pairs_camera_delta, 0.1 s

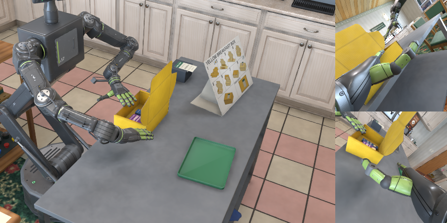R -154 151 1536, 5 74 67, 69 -51 51, 96, tips 114 37 59, 26 145 96, 4 154 102, -17 145 98, -39 125 83. L -233 -9 1903, 18 98 12, -41 -4 91, 94, tips 116 -43 47, 27 -148 91, 4 -157 98, -19 -146 97, -43 -125 82. Base. Camera 1946, 8 -81 -58

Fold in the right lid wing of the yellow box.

R: position x=+1 y=+1 z=+0 rotation rx=+0.0 ry=+0.0 rz=+0.2 grip=-1 thumb thumb_x=+1 thumb_y=+3 thumb_z=-6 index index_x=+0 index_y=+1 index_z=-2 middle middle_x=+0 middle_y=+0 middle_z=-1 ring ring_x=+0 ring_y=-1 ring_z=+0 little little_x=+0 little_y=+0 little_z=+0 | L: position x=-2 y=+16 z=+17 rotation rx=+3.0 ry=-2.4 rz=+2.8 grip=-16 thumb thumb_x=+0 thumb_y=+0 thumb_z=+0 index index_x=+2 index_y=+11 index_z=+13 middle middle_x=+1 middle_y=+8 middle_z=+9 ring ring_x=+3 ring_y=+7 ring_z=+8 little little_x=+3 little_y=+8 little_z=+9 | base forward=+0 left=+0 turn_left=+0.0
